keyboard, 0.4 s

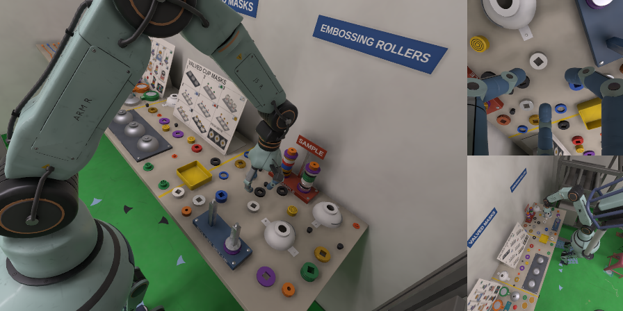R 137 516 489, 0 100 0, -96 0 26, 54, tips 0 -35 147, 30 18 147, -30 18 147. Base. Camera 678, 7 65 76, 99 -11 0

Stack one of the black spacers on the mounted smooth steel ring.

> d32 f45 w68 q11
